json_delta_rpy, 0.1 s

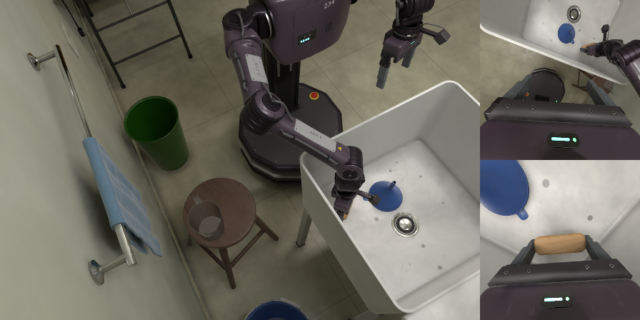R 574 -126 603, 8 7 -99, 61 -79 0, 94. L 405 77 988, 17 -10 -98, 28 -95 15, 110. Camera 864 -534 1823, -45 13 -88, 45 89 -10

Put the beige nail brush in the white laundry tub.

{"right": {"position": {"x": 8.5, "y": 3.4, "z": -4.1}, "rotation": {"roll": 1.2, "pitch": -1.4, "yaw": 0.0}, "grip": 0.77}}
